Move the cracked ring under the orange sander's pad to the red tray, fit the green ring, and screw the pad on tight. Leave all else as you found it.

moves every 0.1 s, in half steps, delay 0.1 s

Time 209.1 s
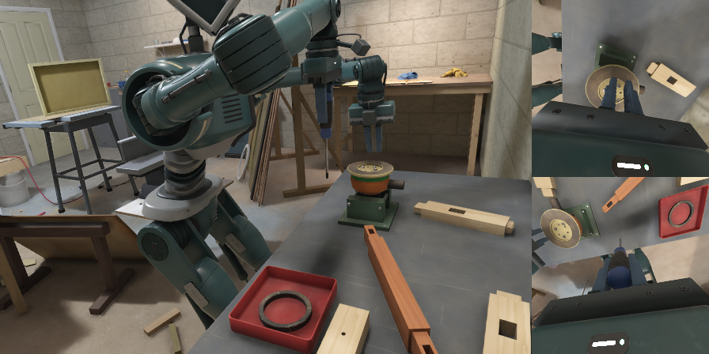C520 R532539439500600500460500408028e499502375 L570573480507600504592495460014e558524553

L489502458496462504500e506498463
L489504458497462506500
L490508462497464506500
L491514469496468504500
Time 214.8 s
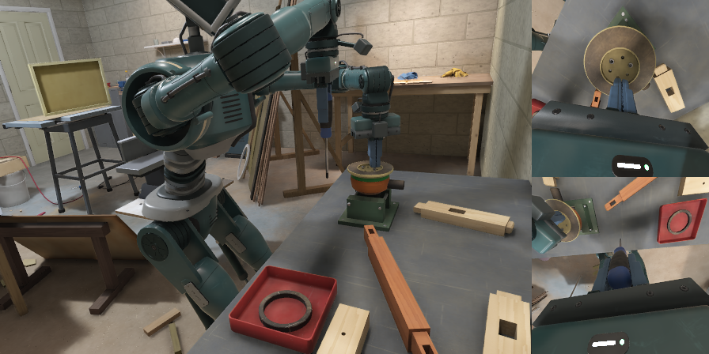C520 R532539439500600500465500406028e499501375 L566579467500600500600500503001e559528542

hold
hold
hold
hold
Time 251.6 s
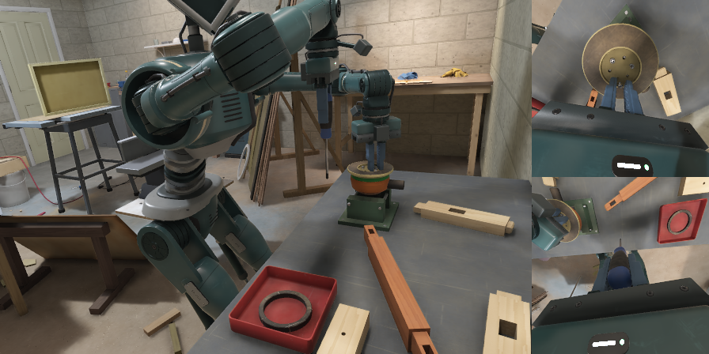C520 R532540439500600500465500406027e499501375 L567581467500600500599500510014e559530542

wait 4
L500498500
L500496500
L500494500
hold
L500492500
L500490500
L500488500
L500486500
hold
L500484500
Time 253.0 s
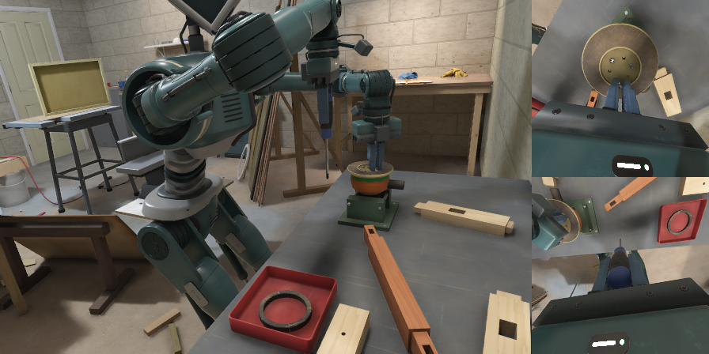C520 R533540439500600500465500406027e499501375 L567581467500600500600500510007e559530542

hold
hold
hold
hold
hold
L500482500
hold
L500480500
hold
hold
hold
hold
hold
hold
hold
hold
L500478500
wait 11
L500476500
hold
hold
hold
hold
hold
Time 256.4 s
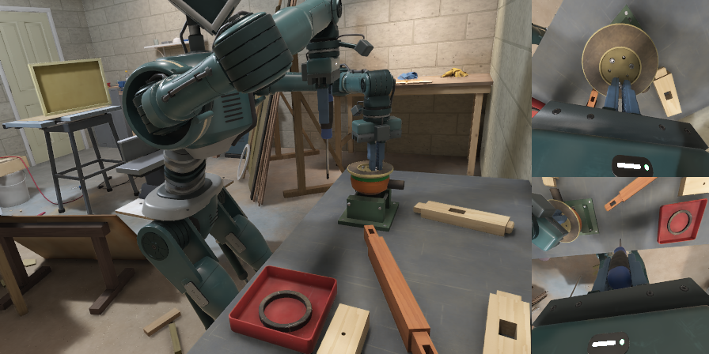C520 R533540439499600500465500406027e499501375 L567581467499600500600501510007e559530542

hold
hold
hold
hold
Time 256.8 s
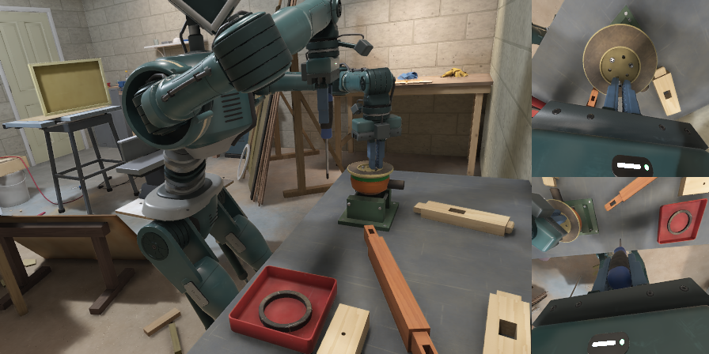C520 R533540439500600500465500406027e499501375 L567580467500600500600500510008e559530542

hold
L497502503
hold
hold
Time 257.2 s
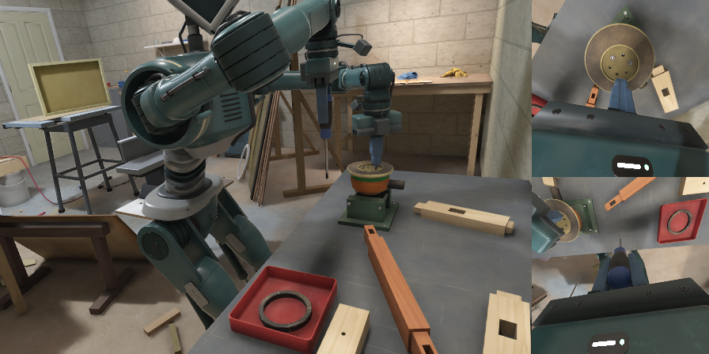C520 R532540439500600500465500406027e499501375 L567577467500600500599500510000e559529542

L499502501
R500500500 L500500500
hold
hold
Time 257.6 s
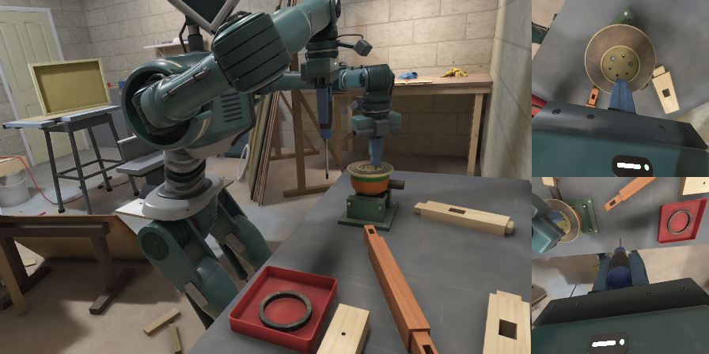C520 R532540439500600500465500406027e499501375 L567578467500600500599500510000e559529542

hold
L500498500500500500514
L499498501
hold
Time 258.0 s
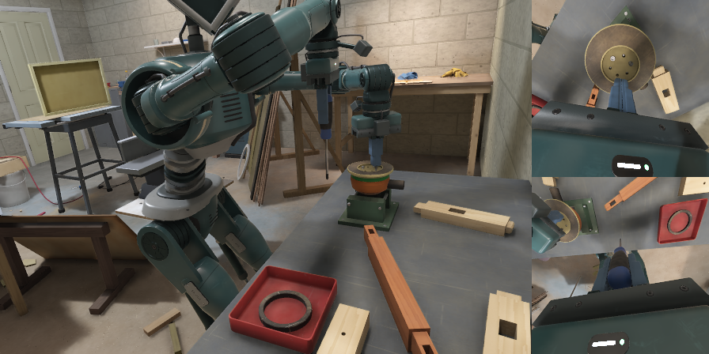C520 R532540439500600500465500406027e499501375 L567578467500600500599500510004e559529542

hold
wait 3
L500502503
L501506504
L501508504
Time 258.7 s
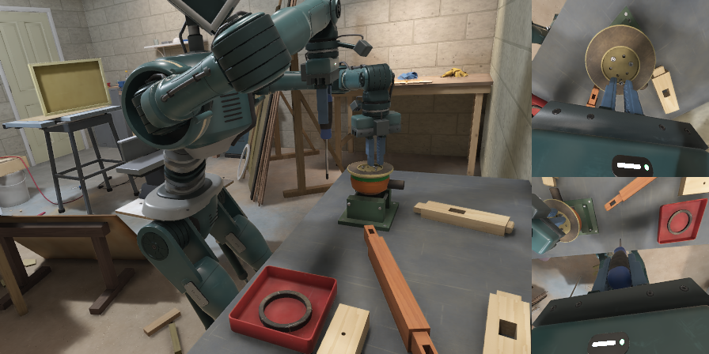C520 R532540439500600500465500406027e499501374 L567578467500600500599500510014e559529542

L501506501
L501506501
L500506500
hold
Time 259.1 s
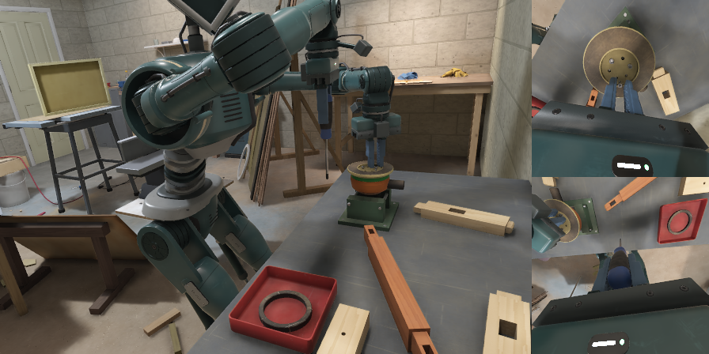C520 R532540439500600500465500406027e499501374 L567579468500600500599500510014e559530543

hold
L500500500
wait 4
L500500500500500500497
hold
hold
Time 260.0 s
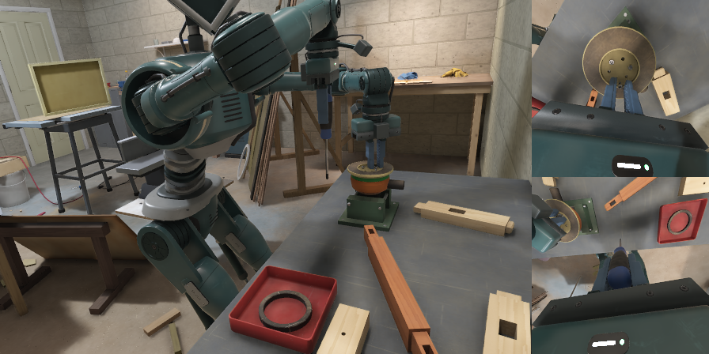C520 R532540439500600500465500406027e499501375 L567580468500600500599500510011e559530543

L500500500500500500497
hold
hold
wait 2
L500498500500500500497
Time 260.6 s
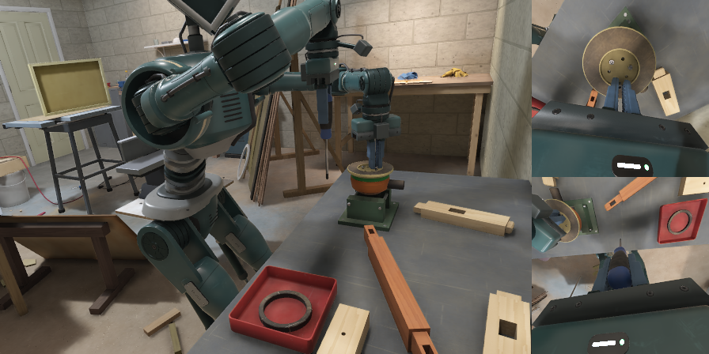C520 R532540439500600500465500406027e499501375 L567580468500600500599500510008e559530543

L500496500
hold
L500498500
hold
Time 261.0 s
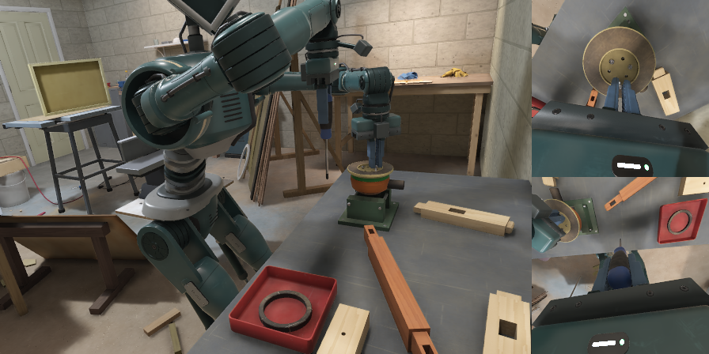C520 R532540439500600500465500406027e499501375 L567579468500600500599500510007e559530543

hold
L496500504
L492500506
L490502507
L492502506
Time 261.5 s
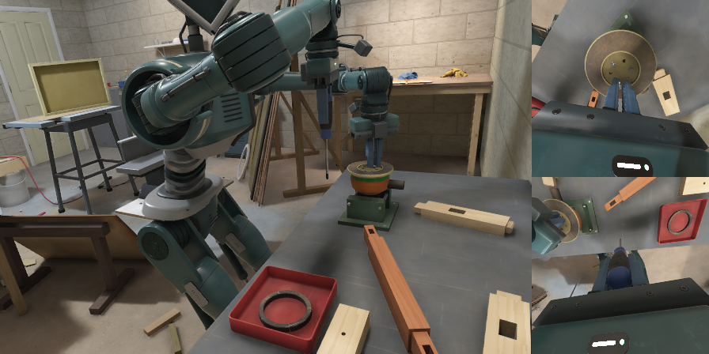C520 R532540439500600500465500406027e499501375 L565579469500600500599500510007e559530544

hold
L497500503
L499500501
hold
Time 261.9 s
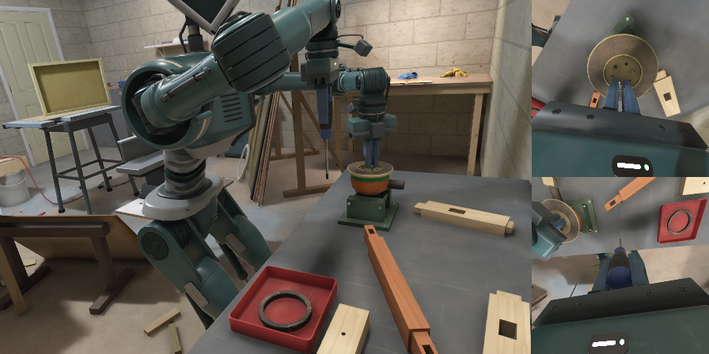C520 R532540439500600500465500406027e499501375 L565579469500600500599500510007e559530544

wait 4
L500502500
L500504500
L500506500
L500506500
L500506500
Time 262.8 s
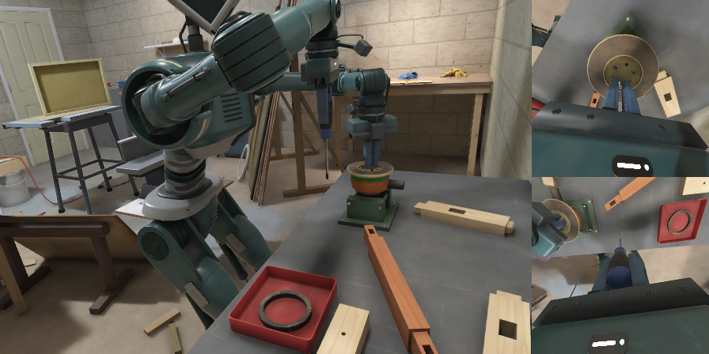C520 R532540439500600500465500406027e499501375 L565580469500600500599500510007e559530544

L500506500
L500506500
hold
L500504500
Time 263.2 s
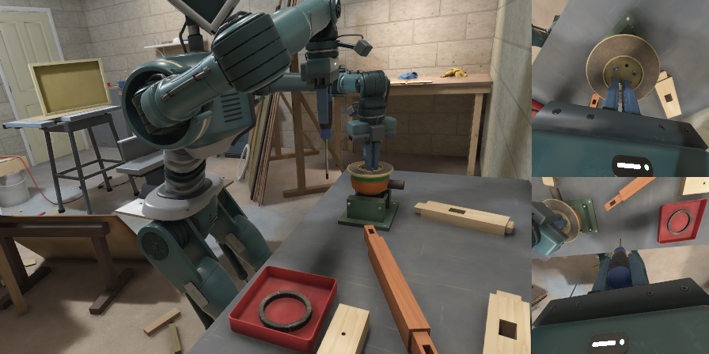C520 R532540439500600500465500406027e499501375 L565581469500600500599500510007e559531544

L500504500
hold
L500500500
hold
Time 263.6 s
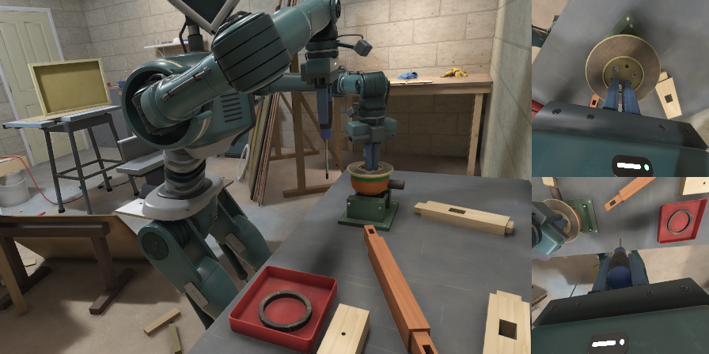C520 R532540439500600500465500406027e499501375 L565582469500600500599500510007e559531544

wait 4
L499500499500500500505
hold
L500500500
hold
hold
hold
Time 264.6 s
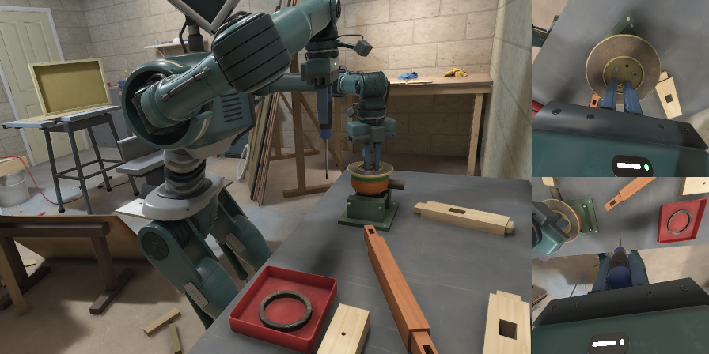C520 R532540439500600500465500406027e499501375 L565582469500600500599500510012e559531544

L500484500
L501470501500502500500
L503458508501510499500
L506456520503520497525
L509470531504530496500
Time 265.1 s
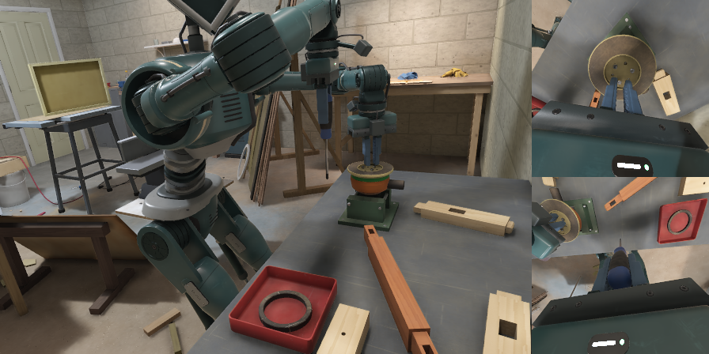C520 R532540439500600500465500406027e499501375 L565577470500600500600500507012e559529545

L510488535504536496500
L513498538506538494500
L513498538506540494500
L513498541506540494500
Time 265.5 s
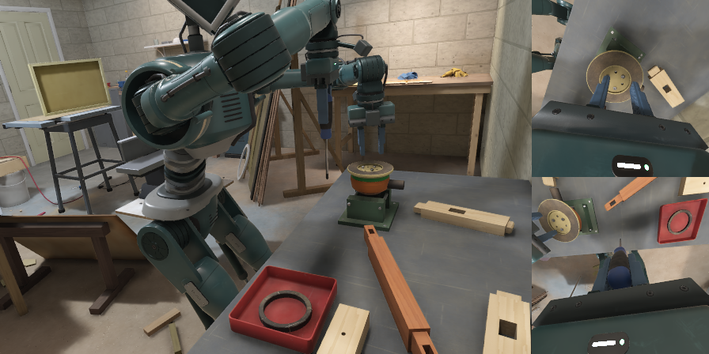C520 R532540439500600500465500406027e499501375 L567573478505600503598495480037e558526552

L511498540506538494500
L511498540506540494500
L513498538506540494500
L513498538504538496500
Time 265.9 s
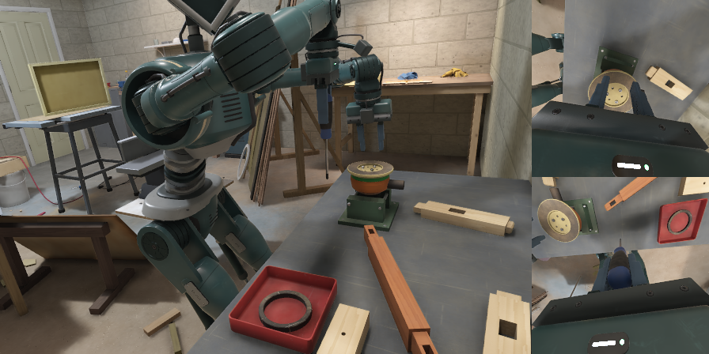C520 R532540439500600500465500406027e499501374 L570572486511599504588493452037e557525559

R503498503 L513498538504538496500
R516496513500494500500 L513498538506540494500
R531490528500486500500 L513498538506540494500
R551486545500476500500 L513498538506538494500e485488541
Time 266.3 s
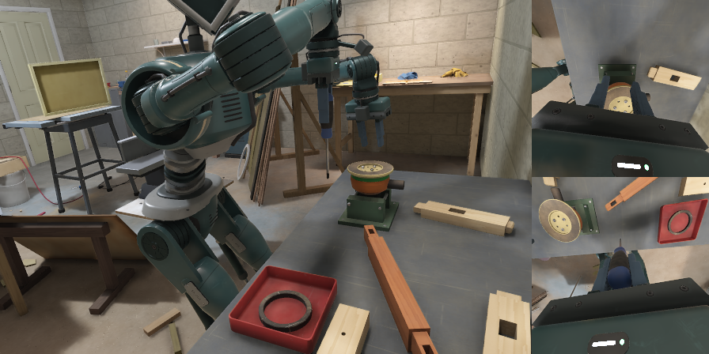C520 R534539441500600500468500405027e502501378 L573572494516599504570491429037e554525568

R567486558500470500500 L513498538506538494500
R575490563500466500500e544472575 L513496538506540494500
R576494565500466497500e540472579 L513498538504540496500
R575498566500466497500e540490579 L511498537506538494500
